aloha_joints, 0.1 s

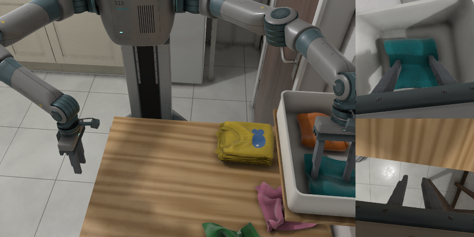R joints 100 31 -115 97 90 -67 -21, 652 -170 137, 10 -1 -99, 99 -7 10, 37. L joints 106 40 -110 29 110 -76 -18, 821 597 344, 35 -2 -93, -8 -100 -1, 74. Torso joints 725. Base. Camera 1388 198 1184, -68 -2 -74, -2 100 -1
[1.853, 0.706, -1.923, 0.503, 1.920, -1.325, -0.317, 0.58, 1.741, 0.548, -2.005, 1.698, 1.574, -1.171, -0.366, 0.29, 0.725, 0.000, 0.000, 0.000]

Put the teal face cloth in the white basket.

[1.881, 0.711, -1.924, 0.519, 1.906, -1.347, -0.305, 0.58, 1.742, 0.548, -2.005, 1.699, 1.573, -1.171, -0.365, 0.29, 0.725, 0.000, 0.000, 0.000]
